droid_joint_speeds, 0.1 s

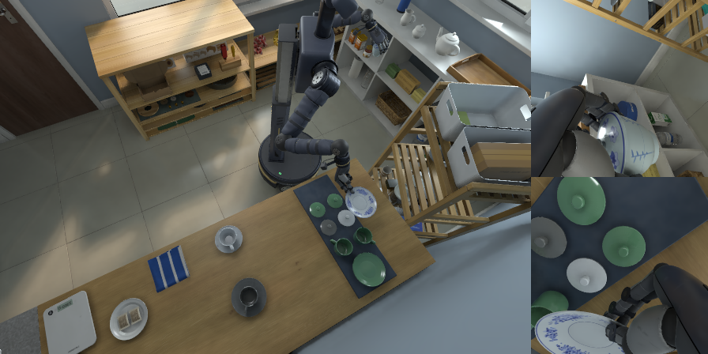R joints -38 29 74 127 -134 93 19, 208 -661 150, 60 -73 -33, -21 25 -94, 0, tips 15 38 124, 24 50 126, 6 52 125, -10 43 56, -22 42 51. L joints -1 57 11 112 76 -62 -55, 502 388 116, 43 17 -89, -50 86 -8, 64, tips 15 -8 124, 21 -86 125, 4 -89 125, -12 -90 122, -27 -84 109. Torso joints 718. Base. Camera -165 -1144 1201, -2 45 -89, 100 5 1

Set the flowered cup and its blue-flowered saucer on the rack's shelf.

[-0.01, -0.03, 0.04, 0.01, 0.03, -0.01, -0.03, 1.00, 0.000, 0.000, 0.000, 0.000, 0.000, 0.000, 0.000, 0.000, 0.000, 0.000, 0.000, 0.000, 0.000, 0.000, 0.000, -0.07, 0.00, 0.07, 0.04, 0.01, 0.00, 0.00, 0.48, 0.000, 0.000, 0.000, 0.000, 0.000, 0.000, 0.000, 0.000, 0.000, 0.000, 0.000, 0.000, 0.000, 0.000, 0.000, 0.000, 0.038, 0.000, 0.00]
